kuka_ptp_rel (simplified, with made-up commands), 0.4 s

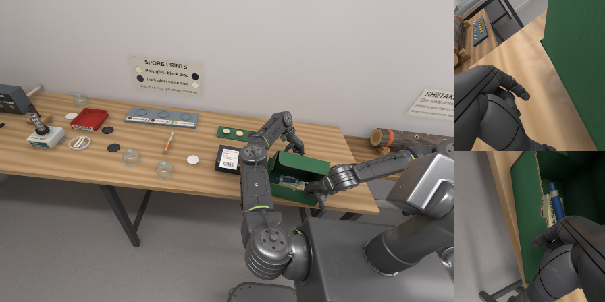R joints 114 25 -110 133 79 -69 75, 347 -29 92, -21 -26 -94, 80 50 -32, 56, tips 12 -8 104, 12 85 105, 5 37 63, -8 34 55, -17 32 50. L joints 83 9 -79 42 114 -80 -59, 600 6 80, -16 0 -99, 1 100 0, 43, tips 13 -1 104, 12 -77 105, 5 -36 63, -8 -34 55, -17 -33 50. Torso joints 665. Base. Camera -116 341 784, 71 -2 -71, 6 -99 9

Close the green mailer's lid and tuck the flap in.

R: PTP_REL {A1 -0.36, A2 0.50, A3 -1.00, A4 -4.85, A5 0.71, A6 1.23, A7 -5.47}
L: PTP_REL {A1 -0.02, A2 0.06, A3 0.03, A4 -0.03, A5 0.03, A6 -0.04, A7 -0.08}
L: GRIP(42.8)
